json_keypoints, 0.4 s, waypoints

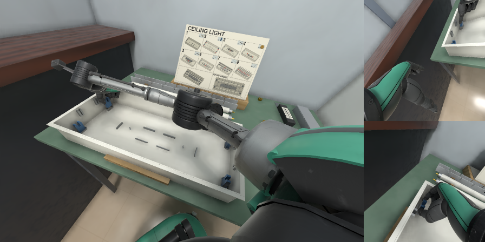R 712 -14 57, 22 22 -95, 72 -70 0, 9, tips 15 31 124, 15 65 125, 6 45 63, -11 43 55, -22 41 51. L 461 285 141, 0 0 -100, -100 0 0, 96, tips 15 12 123, 21 -106 124, 4 -106 125, -13 -107 122, -28 -104 102. Base. Head -32 37. Camera 152 -45 427, 56 -42 -72, -52 -85 9
{"right": {"points": [686.6, -40.2, 171.5, 702.0, -4.0, 57.2, 722.9, -24.4, 57.3], "thumb": [15.1, 30.8, 123.9], "index": [15.1, 65.0, 125.2], "middle": [6.4, 45.0, 62.5], "ring": [-10.5, 43.3, 55.4], "little": [-22.1, 41.5, 50.9]}, "left": {"points": [460.8, 285.0, 261.1, 402.7, 285.0, 141.2, 518.7, 285.1, 141.1], "thumb": [15.0, 12.0, 123.1], "index": [21.1, -105.7, 124.2], "middle": [4.0, -106.2, 125.3], "ring": [-12.6, -106.9, 121.5], "little": [-28.1, -104.4, 102.2]}, "base": [0.0, 0.0, 0.000], "head": [-0.553, 0.647]}

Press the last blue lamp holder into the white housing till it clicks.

{"right": {"points": [687.4, -39.3, 158.0, 706.9, -5.7, 44.0, 721.0, -19.8, 44.0], "thumb": [19.3, 65.0, 108.0], "index": [22.1, 28.0, 106.2], "middle": [6.3, 44.8, 63.1], "ring": [-10.8, 43.7, 55.2], "little": [-21.6, 41.4, 50.9]}, "left": {"points": [460.8, 284.8, 261.2, 402.7, 284.9, 141.2, 518.7, 284.9, 141.1]}, "head": [-0.551, 0.648]}
